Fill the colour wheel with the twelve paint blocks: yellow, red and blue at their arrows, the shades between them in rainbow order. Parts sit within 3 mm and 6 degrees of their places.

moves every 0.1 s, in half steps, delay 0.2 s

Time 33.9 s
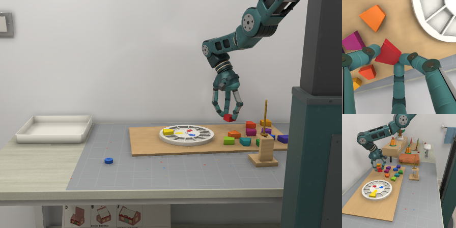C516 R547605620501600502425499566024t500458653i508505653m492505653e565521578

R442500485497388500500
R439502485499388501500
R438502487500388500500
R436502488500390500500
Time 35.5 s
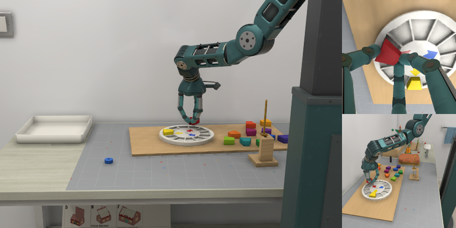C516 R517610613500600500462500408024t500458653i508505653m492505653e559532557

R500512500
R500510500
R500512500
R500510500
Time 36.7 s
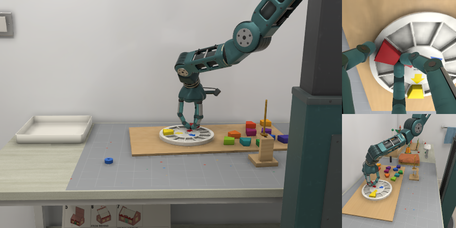C516 R517615613500600500462500408034t500447654i510506653m490506653e557530558

Rt500502499i499500500
Rt500504499m501500500
Rt500503499
hold
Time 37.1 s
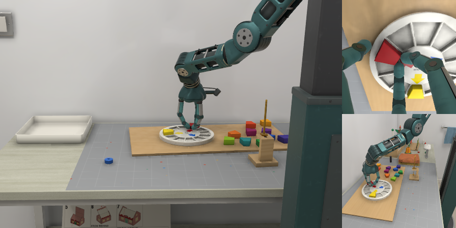C516 R517615613500600500462500408037t500443653i511506653m490506653e557530558

Rt500501500
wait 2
R500488500t500517500i522513500m478513499
R500474497
R503466497
R513468496m492505500
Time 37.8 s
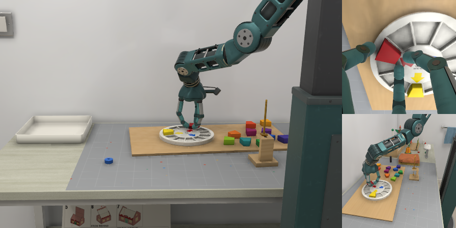C516 R517613613500600500462500408044t500455653i519511653m481511653e557530558

R539478491499498499500
R571488485499496499500
R600494478500496500500
R617498474500494500500
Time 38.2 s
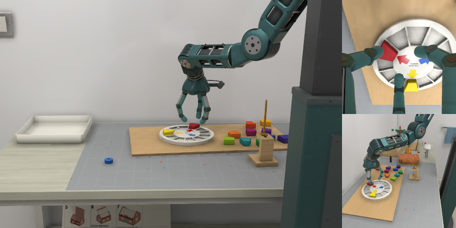C516 R522608612500600500463500407058t500463652i532519653m468518652e562534554

R626500472500494500500
R624500473500494500500
R626502472500494500500
R624504473501494499500
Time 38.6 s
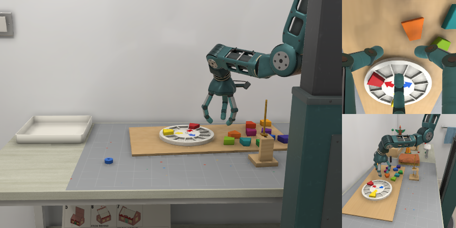C516 R546607606500600500466500406058t500463652i532519653m468518653e581544542

R617508474501494499500
R603514477500494500500
R571516485
R537512491
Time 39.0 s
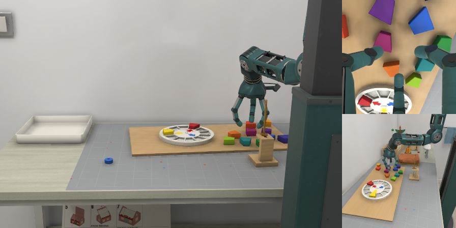C516 R571608601500600500471500404058t500463652i532519653m468518653e595547527

R514506497
R504504499500500497500
hold
hold
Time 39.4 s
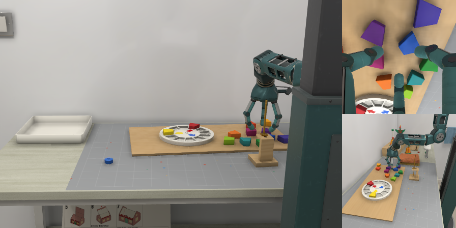C516 R578610599500600500472500404058t500463652i532519653m468518653e598547521

Rt500507500i507504500m505497500
Rt500504502i508504501m503498501
Rt500504502i508504501m503498501
Rt500504502i507504500m504498501
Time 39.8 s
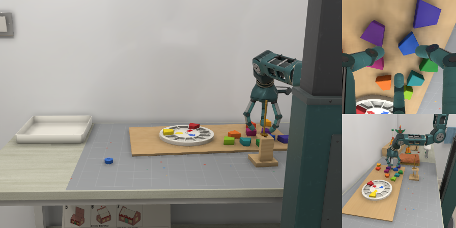C516 R578610599500600500472500404056t500466653i535520653m470517653e598547521

Ri506503499
Rt500506501i506503499m504498501
Rt500507500m504498501
Rt500508500
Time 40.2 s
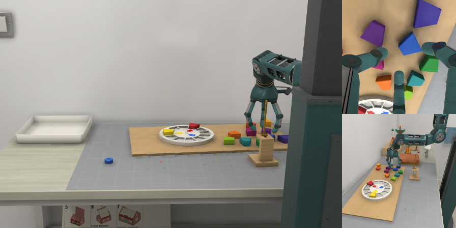C516 R578610599500600500472500404057t500471655i544525653m474515654e598547521

Rt500509499m504498501
Rt500509498m504497500
Rt500509498m505497500
Rm506497499
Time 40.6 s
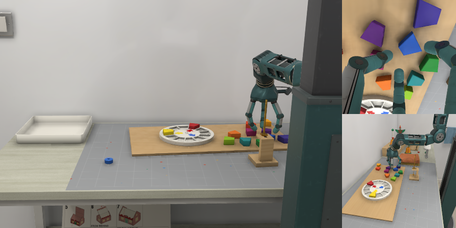C516 R578610599500600500472500404049t500481655i546527652m478513655e598547521

Rt500503499m506497499
R503506503m506496498
R507516504m506496498
R507524504501498501500
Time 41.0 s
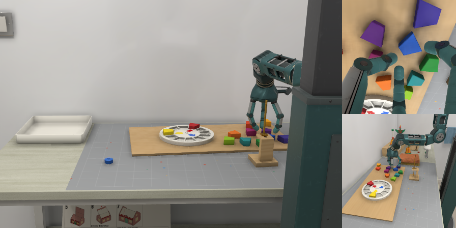C516 R578610599500600500472500404039t500488653i546527652m484509654e598547521

R503528503
R500522500500500500500
R500514500
R500508500
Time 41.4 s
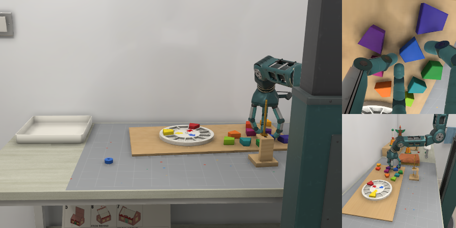C516 R579615600500600500472500404035t500488652i546527652m489506653e597547522

hold
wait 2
Rt500503500i493496500m504498500
hold
Rt500503500i493496500
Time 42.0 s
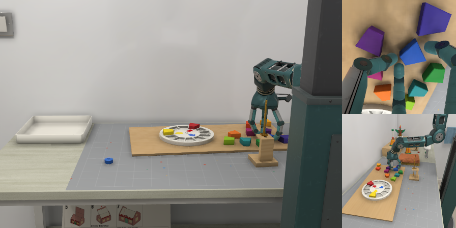C516 R579617600500600500472500404035t500488652i546527652m489506653e597547522

Ri494496500
Ri494496500
Ri493496500
Ri493496499m501499499
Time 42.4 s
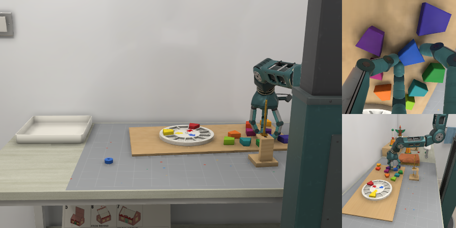C516 R579617600500600500472500404025t500491653i539522653m492505653e597547522

Rt500502499i492495499m502499499
Rt500503498m503498498
hold
Rt500504498i492495498m504498497
hold
R500496500
R500480500
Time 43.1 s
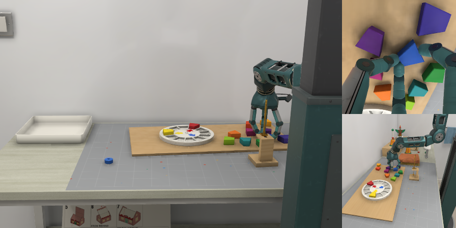C516 R579617600500600500472500404024t500491652i538522653m492504652e597547522

R500460500
R500450500
R496452499
R483466497
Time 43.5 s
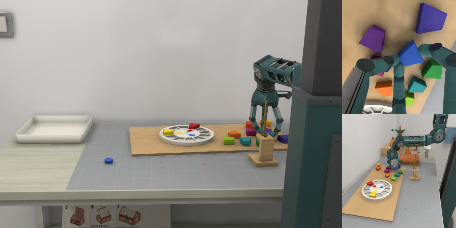C516 R579613600500600500472500404024t500492652i538522653m492504652e598547522

R462480496500502500500
R425492494500504500500
R391498489499506501500
R371500486499508501500
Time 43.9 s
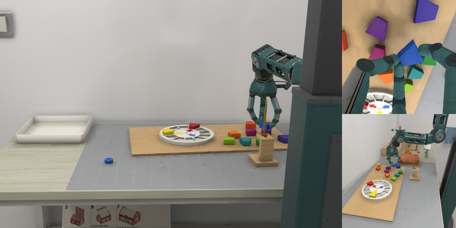C516 R576605599500600500472500404024t500492652i538522653m492504652e598547522

R365500486500508500500
R365500486500508500500
R365502486499508501500
R374508486499508501500
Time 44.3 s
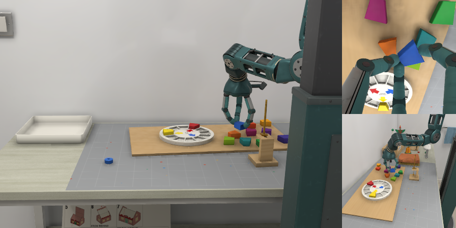C516 R551605597500600500467500406024t500492652i538522653m492504652e590546532

R390512487
R425512491500504500500
R459508496
R486504497
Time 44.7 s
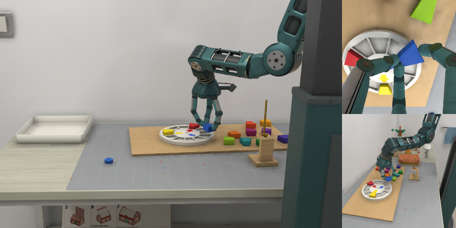C516 R525607594500600500462501407024t500492652i538522653m492504652e573542541

hold
hold
R500500500499500501500
hold
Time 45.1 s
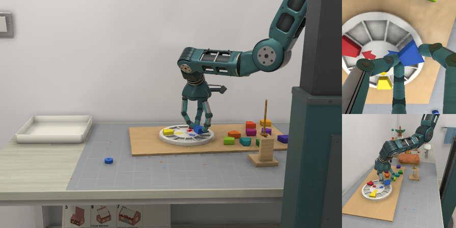C516 R520608593501600500461501408024t500492652i538522653m492504652e568540543

hold
R501512501
R501522501
R501524501
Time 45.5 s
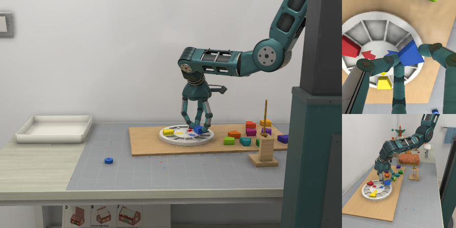C516 R520608593500600500461500408024t500492652i538522653m492504652e568540543

R499518501
R499514501
R500512500
R500512500
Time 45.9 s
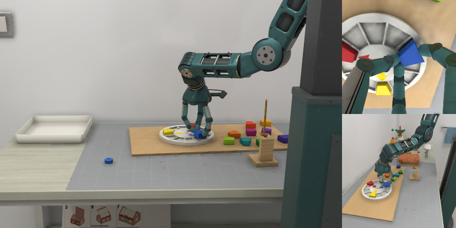C516 R520612594500600500461500408024t500492652i538522653m492504652e568540543

R500510500
R500506500
hold
hold
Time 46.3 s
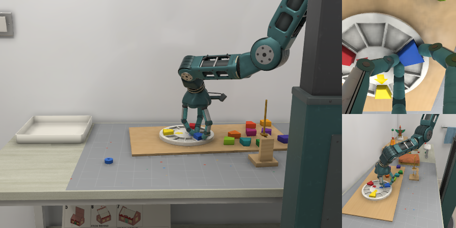C516 R520615594500600500461500408024t500492652i538522653m492504652e567540544

Rt500497500i508504500m496502500
Rt500496500i508505501
Rt500495500i509505501
Rt500497500i507504500m497502500
